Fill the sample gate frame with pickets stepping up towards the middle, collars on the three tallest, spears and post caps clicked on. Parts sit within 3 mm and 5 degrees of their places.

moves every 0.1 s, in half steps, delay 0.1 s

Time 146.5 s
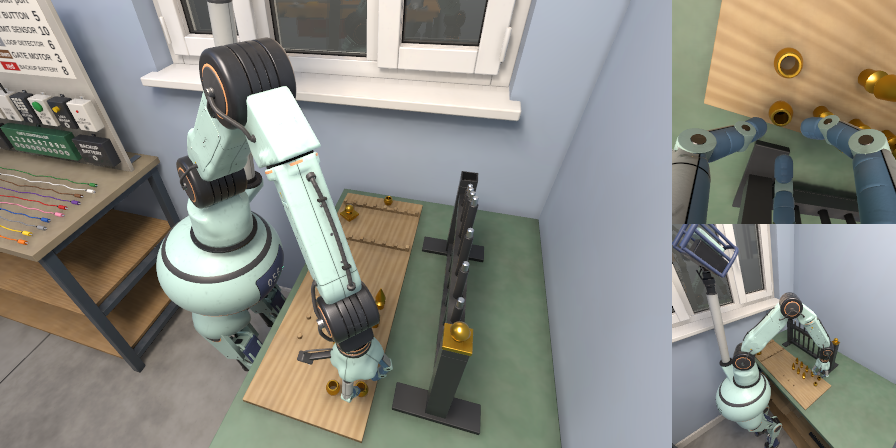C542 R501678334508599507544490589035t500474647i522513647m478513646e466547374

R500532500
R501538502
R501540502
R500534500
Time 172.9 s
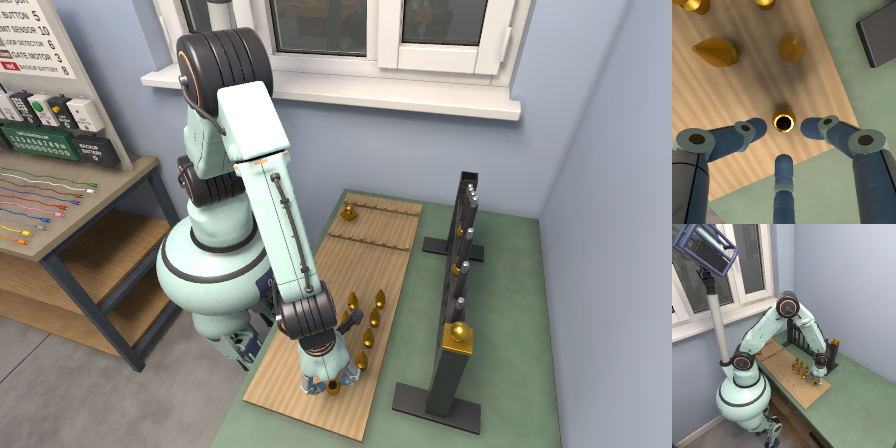C542 R486679335508599507523505403035t500474646i522513647m478512646e459543374

R503532501
R502538499
R500540500
R500534500
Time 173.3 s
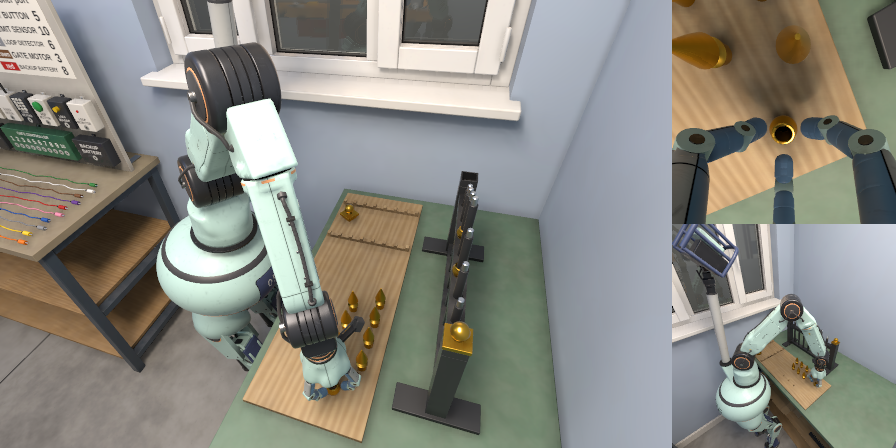C542 R486686335508599507523505403035t500474646i522513647m478512646e461547370

R500526500
R500516500
R500508500
hold
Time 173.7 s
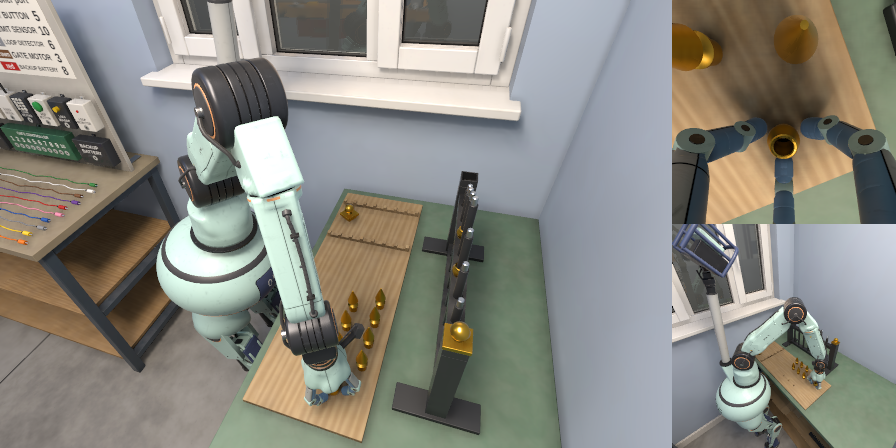C542 R487691335508599507524505403035t500474646i522513647m478512646e463551367

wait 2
Rt500504500i496497500m503498500
hold
Rt500504500i496497500
Rt500504501i495498500m503498501
